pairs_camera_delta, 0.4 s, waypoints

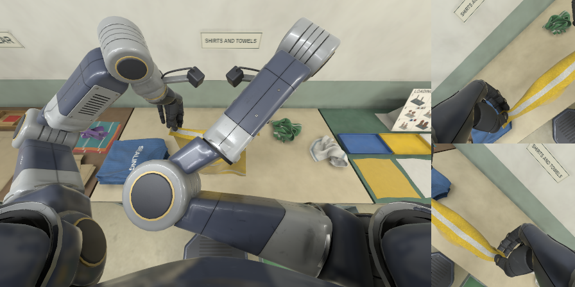R 118 -52 441, 3 77 63, -8 -63 77, 4, tips 20 40 123, 21 58 126, 4 58 125, -12 53 122, -27 55 110. L -119 -52 442, -3 77 63, -8 63 -77, 0, tips 11 -42 123, 21 -55 124, 4 -57 126, -13 -51 122, -28 -53 109. Base. Head 0 54. Camera 1638, 0 -58 -82

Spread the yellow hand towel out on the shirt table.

R: position x=-1 y=+2 z=-2 rotation rx=+0.1 ry=+0.0 rz=+0.0 grip=-3 thumb thumb_x=-2 thumb_y=+13 thumb_z=-5 index index_x=+0 index_y=-11 index_z=-4 middle middle_x=+0 middle_y=-3 middle_z=-1 ring ring_x=+0 ring_y=+0 ring_z=+0 little little_x=+0 little_y=+0 little_z=+0 | L: position x=-1 y=+2 z=-2 rotation rx=+0.1 ry=+0.0 rz=+0.0 thumb thumb_x=+6 thumb_y=-12 thumb_z=-5 index index_x=-1 index_y=+6 index_z=-3 middle middle_x=+0 middle_y=+6 middle_z=-3 ring ring_x=+0 ring_y=+0 ring_z=+0 little little_x=+0 little_y=+0 little_z=+0 | head pan=+0.1 tilt=+0.0
